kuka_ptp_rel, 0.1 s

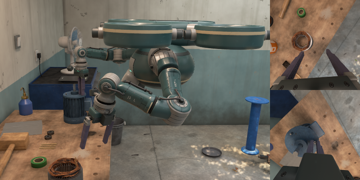R joints 67 48 -59 79 72 -99 157, 397 -294 171, 1 0 -100, -73 68 0, 10. L joints -14 60 28 118 76 -97 141, 277 348 178, 24 -19 -95, -80 -59 -8, 80. Torso joints 688. Camera 201 1247 612, -6 -96 -26, -100 6 2

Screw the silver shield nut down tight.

R: PTP_REL {A1 -0.04, A2 0.01, A3 0.00, A4 0.07, A5 0.01, A6 0.01, A7 0.05}
R: GRIP(24.6)
L: PTP_REL {A1 -0.05, A2 -0.01, A3 0.08, A4 -0.01, A5 0.00, A6 -0.03, A7 -0.05}
